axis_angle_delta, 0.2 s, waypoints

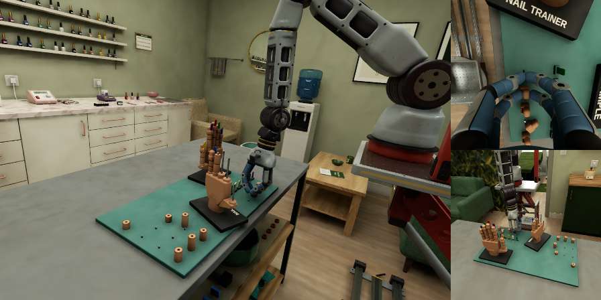R 563 160 49, 10 17 -98, 100 0 10, 0, tips 18 -7 146, 18 6 146, -18 13 146, -18 -13 146. Camera 269 859 412, 49 -82 -30, -84 -53 9

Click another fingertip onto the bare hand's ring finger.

position: 0.1 0.2 1.3; rotation: 0.45 0.14 0.88 0.6; thumb: 0.0 0.2 0.0; index: 0.0 -0.3 -0.1; middle: 0.0 -0.5 -0.1; ring: 0.0 0.5 -0.2
